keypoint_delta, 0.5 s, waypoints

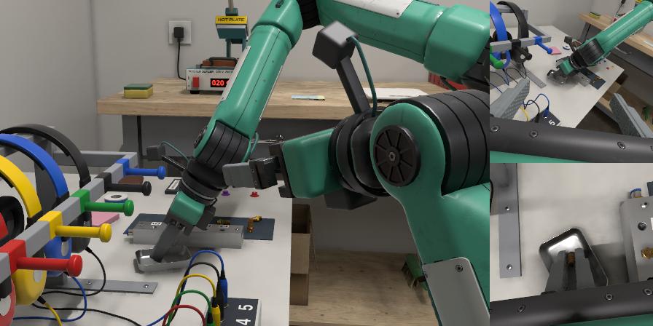R -142 368 833, -51 86 3, 3 -2 100, 11. L 42 131 527, -43 26 86, 87 -14 48, 110. Camera 391, 0 25 97, 100 -1 0

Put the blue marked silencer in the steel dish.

R500500500499501484500500514 L500500500
